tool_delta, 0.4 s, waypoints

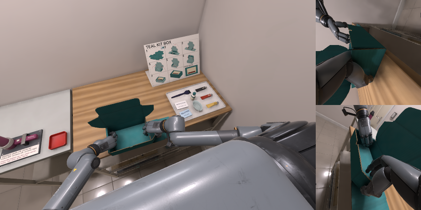R -35 720 266, -7 100 4, -96 -8 28, 44, tips 17 16 123, 26 75 125, 6 76 125, -15 76 121. L -279 739 249, -25 72 65, -95 -4 -32, 4, tips 16 -34 123, 24 -54 124, 6 -55 124, -13 -55 120. Base. Camera 1613, 0 84 55, 100 0 0

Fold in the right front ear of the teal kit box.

R515547502500501495497t500502500i500499500m500500500r500500500 L506500506501497500496t505474489i499514494m500507497r500502500 B500500500
